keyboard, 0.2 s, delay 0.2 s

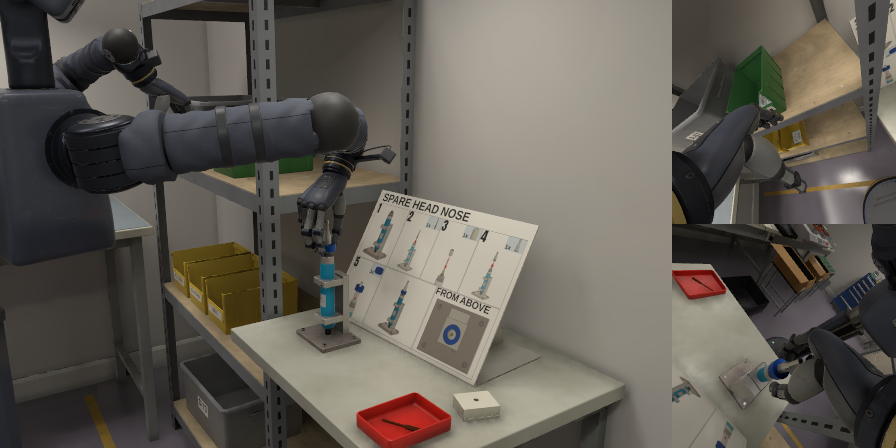R -21 329 1149, 0 100 1, -57 0 -82, 41, tips 15 18 125, 23 75 125, 6 75 126, -10 41 66, -21 40 59. L -361 144 1372, 0 100 0, -71 0 -71, 96, tips 15 12 123, 21 -106 124, 4 -106 125, -13 -107 122, -28 -104 102. Base. Camera 532, 0 25 97, 100 1 0

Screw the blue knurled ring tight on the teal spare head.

R> x1
